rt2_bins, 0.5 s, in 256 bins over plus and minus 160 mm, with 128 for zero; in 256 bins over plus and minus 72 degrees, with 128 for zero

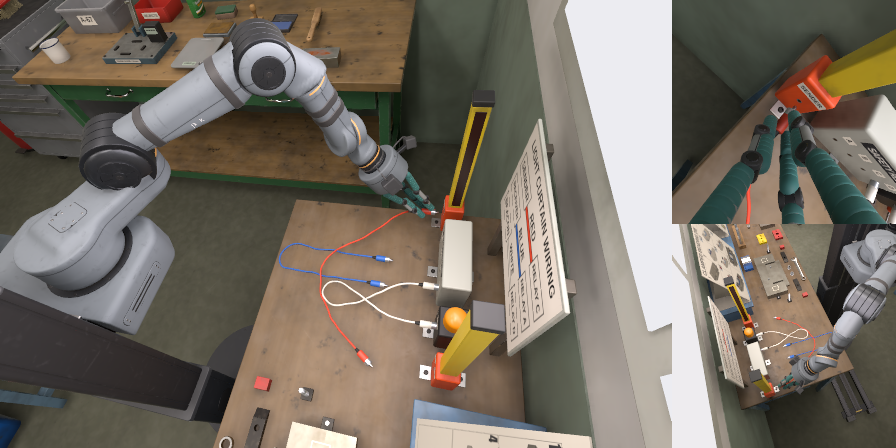R 412 -569 65, 0 -61 -79, -1 -79 61, 17. Base. Camera -110 -546 794, 51 22 -83, 20 -97 -13

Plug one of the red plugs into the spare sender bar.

0 129 118 128 128 128 128 255 128 128 128
